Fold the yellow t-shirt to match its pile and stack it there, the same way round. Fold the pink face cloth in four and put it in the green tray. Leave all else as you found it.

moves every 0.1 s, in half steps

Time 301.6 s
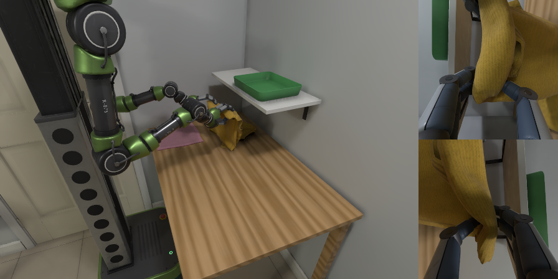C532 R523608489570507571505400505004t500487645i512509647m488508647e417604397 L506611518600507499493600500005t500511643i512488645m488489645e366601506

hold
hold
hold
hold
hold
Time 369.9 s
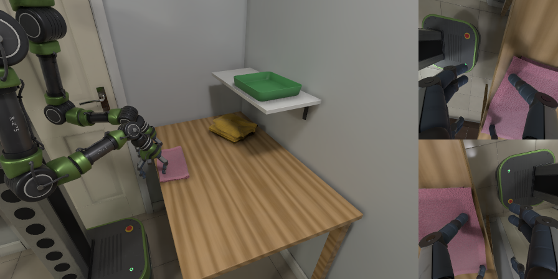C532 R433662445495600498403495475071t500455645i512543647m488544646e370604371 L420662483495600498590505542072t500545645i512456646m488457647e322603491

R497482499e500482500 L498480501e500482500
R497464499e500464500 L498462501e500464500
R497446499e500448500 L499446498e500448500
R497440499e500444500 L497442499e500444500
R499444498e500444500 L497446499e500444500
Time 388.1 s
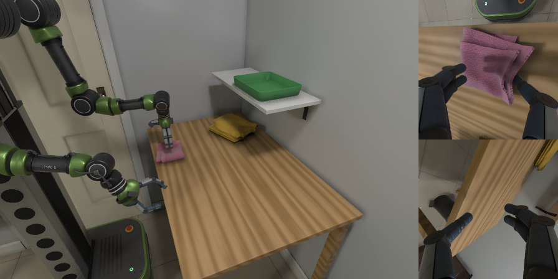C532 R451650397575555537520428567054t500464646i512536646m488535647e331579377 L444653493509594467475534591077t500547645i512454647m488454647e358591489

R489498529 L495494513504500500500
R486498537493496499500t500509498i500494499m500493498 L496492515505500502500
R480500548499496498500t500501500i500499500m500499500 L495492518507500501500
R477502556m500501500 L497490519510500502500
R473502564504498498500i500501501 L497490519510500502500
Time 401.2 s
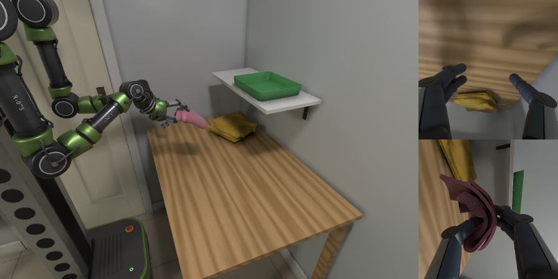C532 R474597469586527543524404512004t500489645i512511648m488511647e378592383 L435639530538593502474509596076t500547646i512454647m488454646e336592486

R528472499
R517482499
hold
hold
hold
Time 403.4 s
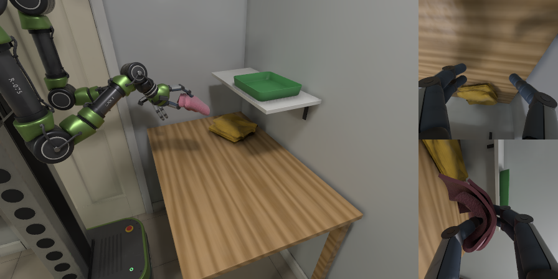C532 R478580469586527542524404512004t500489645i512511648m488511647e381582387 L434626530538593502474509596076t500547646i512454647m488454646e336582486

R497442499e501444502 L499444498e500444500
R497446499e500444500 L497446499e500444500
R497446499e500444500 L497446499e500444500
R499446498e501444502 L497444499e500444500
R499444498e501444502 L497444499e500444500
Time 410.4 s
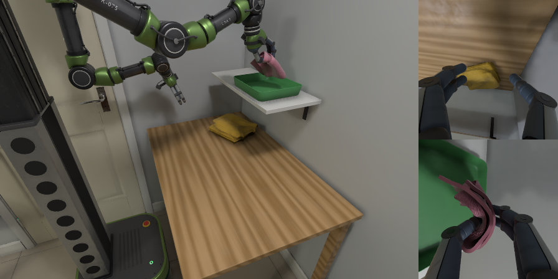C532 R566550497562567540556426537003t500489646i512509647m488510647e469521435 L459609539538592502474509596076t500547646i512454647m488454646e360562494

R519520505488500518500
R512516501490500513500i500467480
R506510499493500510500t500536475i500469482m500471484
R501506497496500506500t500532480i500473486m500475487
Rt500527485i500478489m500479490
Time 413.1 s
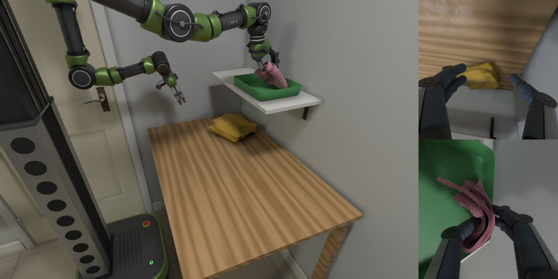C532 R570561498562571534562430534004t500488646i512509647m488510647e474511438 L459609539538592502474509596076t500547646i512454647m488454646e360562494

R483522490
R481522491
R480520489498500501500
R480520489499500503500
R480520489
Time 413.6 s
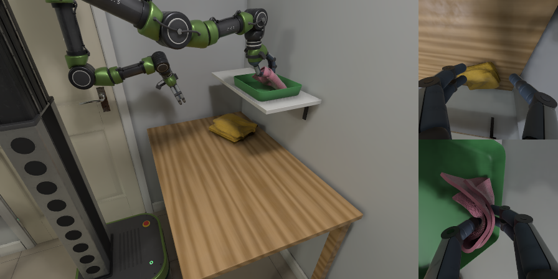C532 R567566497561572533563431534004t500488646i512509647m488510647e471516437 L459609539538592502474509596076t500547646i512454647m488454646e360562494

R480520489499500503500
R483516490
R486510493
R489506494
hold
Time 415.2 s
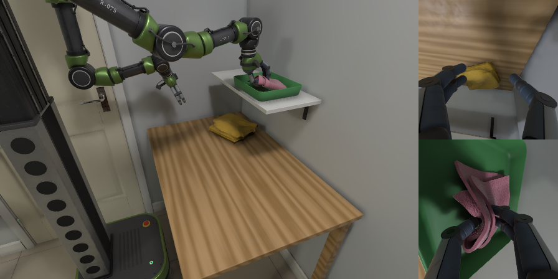C532 R561573493559575532566433535004t500488646i512509647m488510647e467523434 L459609539538592502474509596076t500547646i512454647m488454646e360562494

hold
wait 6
R499498498t500521489i500483492m500484493
R502496499t500512494i500492496m500493496
R504494500t500493498i500510499m500510499
R504492500t500480500i500522500m500521500
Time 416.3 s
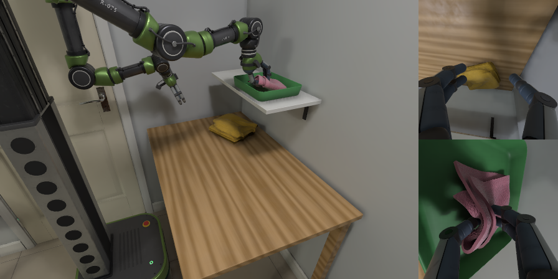C532 R561573494559575532566433535013t500485645i512514647m488515646e467523434 L459609539538592502474509596076t500547646i512454647m488454646e360562494

R503492501t500477500i500523499m500522500
R503492501t500482500
R503492501t500493500i500507500m500507500
R503492501t500499500m500502500
R502492499
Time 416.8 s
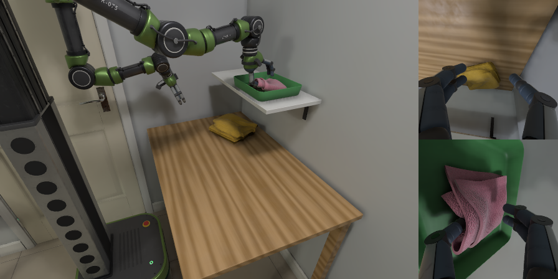C532 R562572494559575532566433535052t500465645i512534647m488533646e469521435 L459609539538592502474509596076t500547646i512454647m488454646e360562494

R500490500t500501500i500499500
R499490498
R497490497501500497500
R493488494
R490488493501500497500
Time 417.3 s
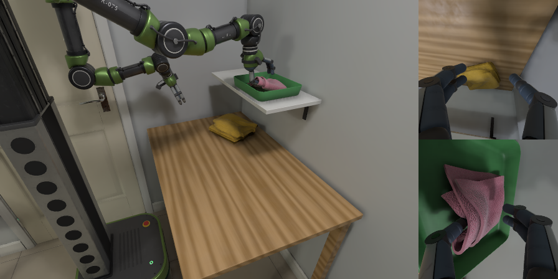C532 R562570494559574532565433535051t500465645i512533647m488533646e468521435 L459609539538592502474509596076t500547646i512454647m488454646e360562494

R489486494501500497500
R488486492503500497500
R485484491
R483484490503500497500
R480482489502500495500
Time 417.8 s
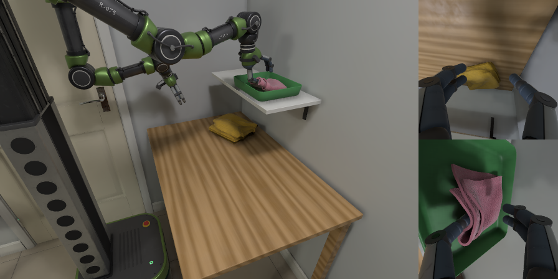C532 R560567493561572533564431534051t500465645i512533647m488533646e466525433 L459609539538592502474509596076t500547646i512454647m488454646e360562494

R477482488502500495500
R474482485502500495500
R472482486502500495500
R471482484504500494500
R471480484503500492500
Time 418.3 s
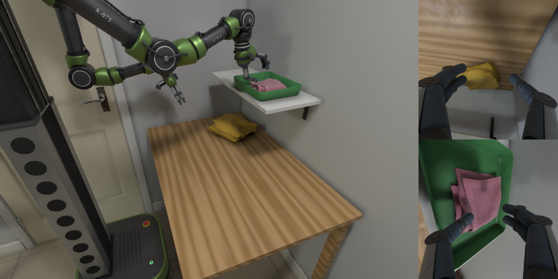C532 R555564490564569534561428533051t500465645i512533647m488533646e461532431 L459609539538592502474509596076t500547646i512454647m488454646e360562494

R470478482505500491500
R468476481505500491500
R465476480505500491500
R465474480505500491500
R470476482505500491500
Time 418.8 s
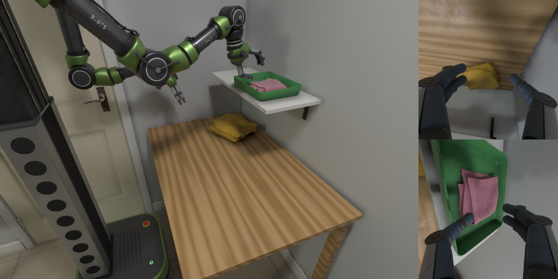C532 R549559487568564536556423530051t500465645i512533647m488533646e454539427 L459609539538592502474509596076t500547646i512454647m488454646e360562494

R477482486503500492500
R485488491
R491494495501500497500
hold
hold
R499498498
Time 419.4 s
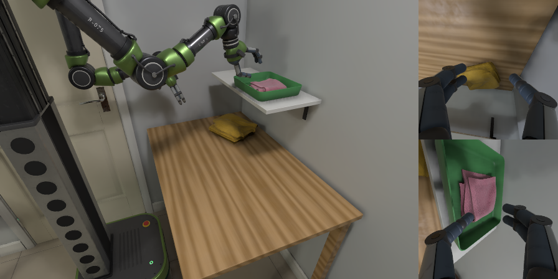C532 R547557486569562537554421529051t500465645i512533647m488533646e451542425 L459609539538593502474509596076t500547646i512454647m488454646e360562494

hold
R494498496t500492500i500509500m500509500
R489496494503500497500t500483500i500517500m500517500
R480496489504500494500t500476500i500524500m500524500
R473494483505500491500t500478500i500522500m500522500
R463492475506500489500
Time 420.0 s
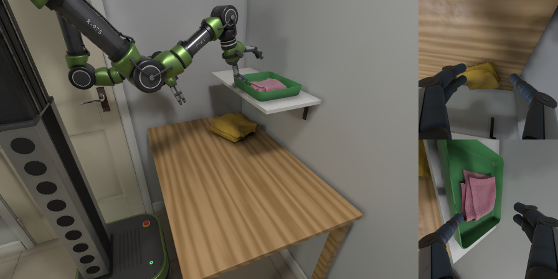C532 R545557485571559538552419528097t500442646i512556647m488556647e449545423 L459609539538593502474509596076t500547646i512454647m488454646e360562494

R455494467507500486500
R449496463508500483500
R447498460508500483500
R447500458509500485500
R448500457507500486500
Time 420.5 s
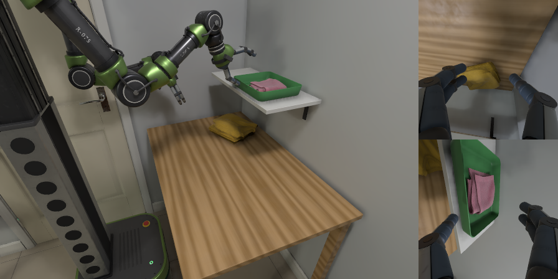C532 R535556478576549541543413524109t500436646i512562647m488563647e437553415 L459609539538592502474509596076t500547646i512454647m488454646e360562494

R452506455506502489500
R454510455506502489500
R456518454507502490500
R458522453505502491500
R460526454505502491500
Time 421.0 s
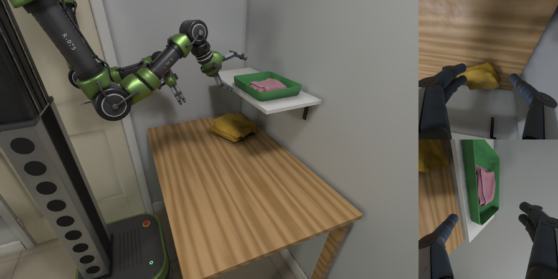C532 R526559468580542543537409519109t500436646i512562647m488563647e424559406 L459609539538592502474509596076t500547646i512454647m488454646e361562494

R461528456505502491500
R464532457503502492500
R466534456503502492500
R467536455503502492500
R467536455
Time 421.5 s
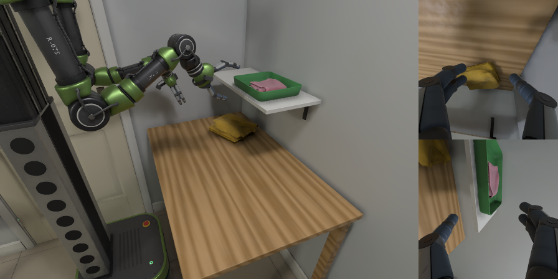C532 R519565459583536542532407516109t500436646i512562647m488563647e411562397 L459609539538592502474509596076t500547646i512454647m488454646e361562494

R468538457502502495500
R468538457502502495500
R472536460502502495500
R475532463
R478526470503500497500
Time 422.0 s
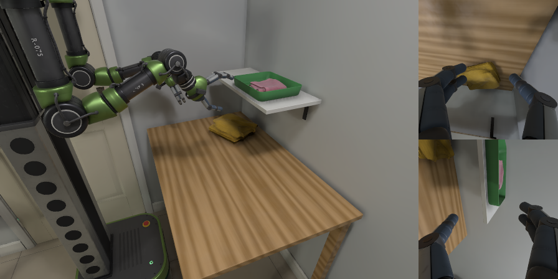C532 R513573451585532542529405515109t500436646i512562647m488563647e399562390 L459609539538592502474509596076t500547646i512454647m488454646e361562494

R483520477
R489514485
R494508492
hold
R497500499500502500500
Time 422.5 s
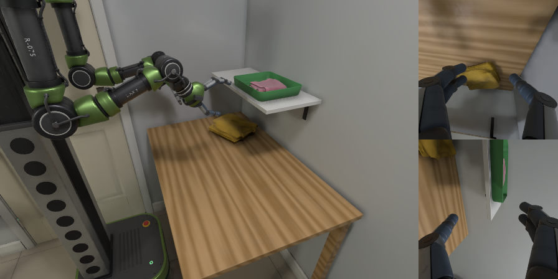C532 R511576448585531542528405514109t500436646i512562647m488563647e395562388 L459609539538592502474509596076t500547646i512454647m488454646e361562494

hold
hold
hold
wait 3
R500500500
hold
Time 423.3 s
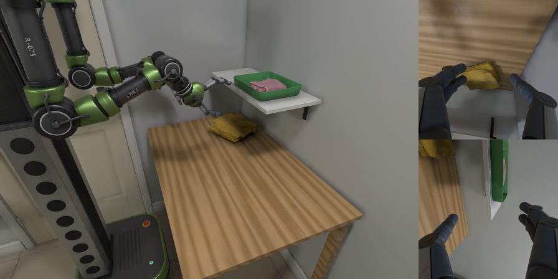C532 R512576448585531542528405513109t500436646i512562647m488563647e395562388 L459609539538592502474509596076t500547646i512454647m488454646e361562494

hold
hold
hold
hold
hold
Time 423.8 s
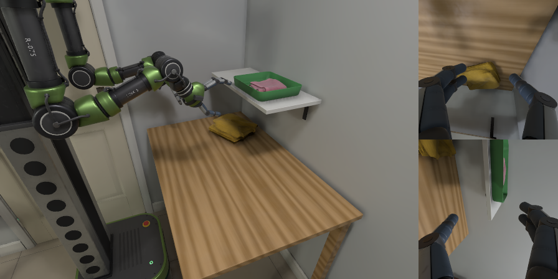C532 R512576448585531542528405513109t500436646i512562647m488563647e395562388 L459609539538592502474509596076t500547646i512454647m488454646e361562494

hold
hold
hold
hold
hold
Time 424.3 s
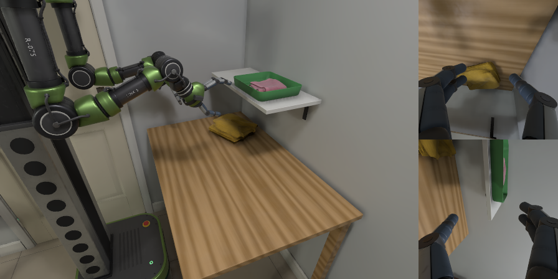C532 R512576448585531542528405513109t500436646i512562647m488563647e395562388 L459609539538592502474509596076t500547646i512454647m488454646e361562494

done
